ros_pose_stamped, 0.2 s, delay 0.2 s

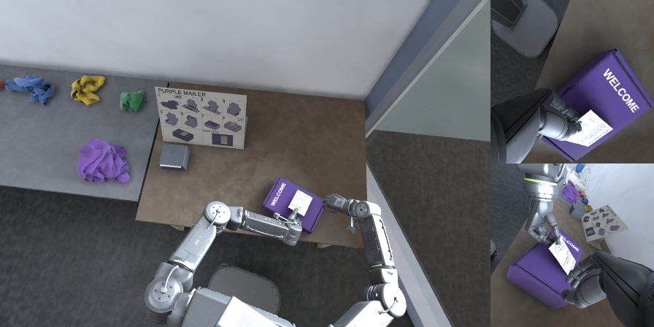R 566 -218 158, 0 0 -100, 26 97 0, 12, tips 13 27 105, 18 52 106, 4 51 106, -10 52 102, -23 53 92. L 521 -93 116, 91 -14 -38, 38 -3 92, 0, tips 13 -33 104, 20 -41 105, 6 -42 104, -8 -35 47, -18 -35 43. Base. Camera 212 23 1374, 33 12 -94, 34 -94 -1
right_pose: {position: {x: 0.5655, y: -0.2185, z: 0.1579}, orientation: {x: -0.130, y: -0.992, z: -0.001, w: 0.001}}
right_gripper: {position: 0.0119}
right_thumb: {thumb_x: 0.0127, thumb_y: 0.0271, thumb_z: 0.1047}
right_index: {index_x: 0.0178, index_y: 0.0518, index_z: 0.1059}
right_middle: {middle_x: 0.0036, middle_y: 0.0514, middle_z: 0.1056}
right_ring: {ring_x: -0.0103, ring_y: 0.0524, ring_z: 0.1020}
right_little: {little_x: -0.0227, little_y: 0.0534, little_z: 0.0920}
left_pose: {position: {x: 0.5211, y: -0.0934, z: 0.1158}, orientation: {x: 0.624, y: 0.548, z: 0.355, w: 0.428}}
left_gripper: {position: 0.0000}
left_thumb: {thumb_x: 0.0128, thumb_y: -0.0333, thumb_z: 0.1043}
left_index: {index_x: 0.0196, index_y: -0.0414, index_z: 0.1053}
left_middle: {middle_x: 0.0057, middle_y: -0.0422, middle_z: 0.1043}
left_ring: {ring_x: -0.0084, ring_y: -0.0354, ring_z: 0.0470}
left_little: {little_x: -0.0183, little_y: -0.0345, little_z: 0.0429}
base: {forward: 0.0000, left: 0.0000, turn_left: 0.000}

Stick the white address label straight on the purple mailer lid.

right_pose: {position: {x: 0.5656, y: -0.2185, z: 0.1579}, orientation: {x: -0.130, y: -0.992, z: -0.001, w: 0.001}}
right_gripper: {position: 0.0118}
right_thumb: {thumb_x: 0.0125, thumb_y: 0.0272, thumb_z: 0.1050}
right_middle: {middle_x: 0.0036, middle_y: 0.0513, middle_z: 0.1056}
right_ring: {ring_x: -0.0103, ring_y: 0.0523, ring_z: 0.1020}
right_little: {little_x: -0.0228, little_y: 0.0533, little_z: 0.0921}
left_pose: {position: {x: 0.5178, y: -0.0933, z: 0.1019}, orientation: {x: 0.634, y: 0.556, z: 0.344, w: 0.414}}
left_thumb: {thumb_x: 0.0140, thumb_y: -0.0471, thumb_z: 0.0986}
left_index: {index_x: 0.0174, index_y: -0.0337, index_z: 0.1015}
left_middle: {middle_x: 0.0045, middle_y: -0.0375, middle_z: 0.1020}
left_ring: {ring_x: -0.0084, ring_y: -0.0356, ring_z: 0.0467}
left_little: {little_x: -0.0177, little_y: -0.0338, little_z: 0.0435}
base: {forward: 0.0001, left: 0.0000, turn_left: 0.000}
